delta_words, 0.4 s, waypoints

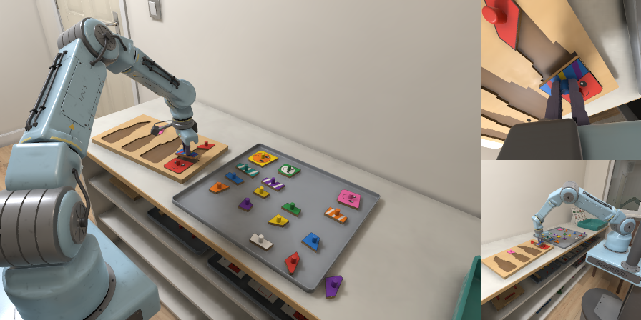R -163 579 934, 5 100 -3, 47 -5 -88, 11. Base. Camera 637, 2 55 83, 100 -4 0

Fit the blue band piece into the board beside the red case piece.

R left 1 down 6 away 1 tipaway 0 close 11 B500500500
